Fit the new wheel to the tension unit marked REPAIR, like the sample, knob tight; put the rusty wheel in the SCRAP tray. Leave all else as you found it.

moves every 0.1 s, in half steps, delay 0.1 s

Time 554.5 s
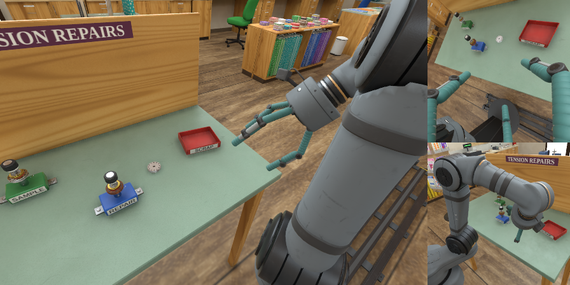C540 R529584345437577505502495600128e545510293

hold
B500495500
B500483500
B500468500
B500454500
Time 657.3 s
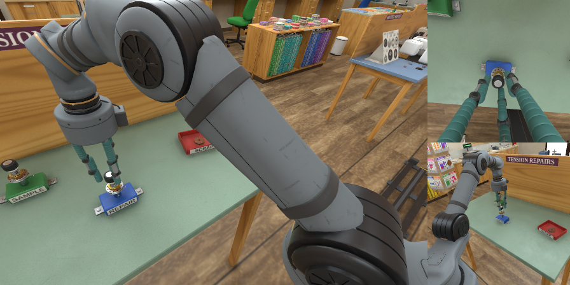C540 R441606338500600501488500599039e490518307

R500500500500388500500
R500500500500390500500
R500500500500388500500
R500498500500388500500
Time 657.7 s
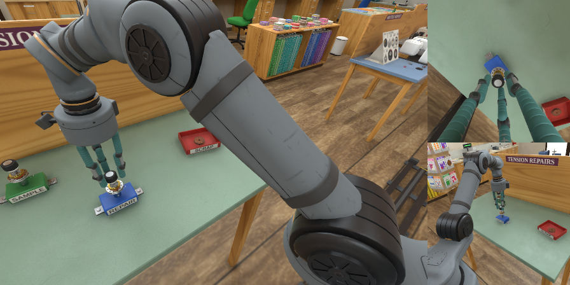C540 R441606338500600501418500557039e491517309

R500500500498390499500
R500500500498390499500
R500500500500388500500
R500500500499388502500
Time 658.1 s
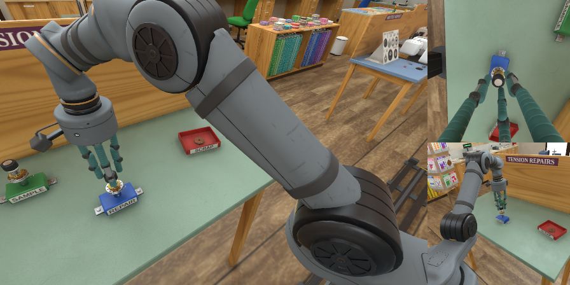C540 R441605338500600501403500477039e492517311

R501500498500390500500
R500500500500390500500
R500500500500388500500
R500500500500388500500
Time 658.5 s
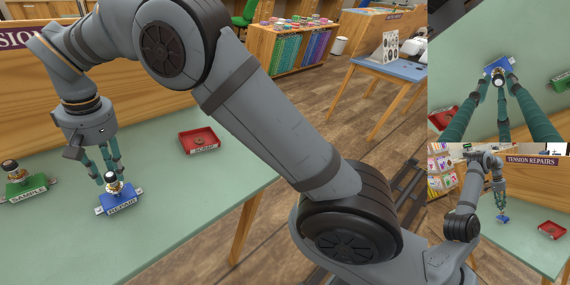C540 R441605338499600501451500413039e493517312

R500500500500388500500
R500500500500390500500
R500500500500388500500
R500500500500390500500
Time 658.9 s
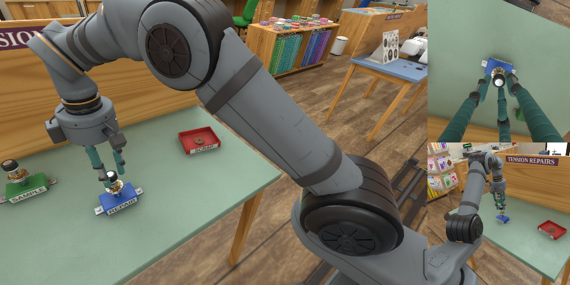C540 R441605338499600500522500402039e494518313

R500500500500388500500
R502500501500388500500
R500500500500388500500
R500500500501390498500
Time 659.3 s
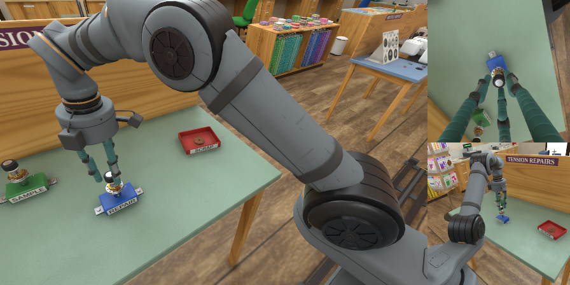C540 R442605338499600499592500461039e494519315

R500502500500390500500
R500500500500396500500
R502500501500436500500
R500500500500478500500
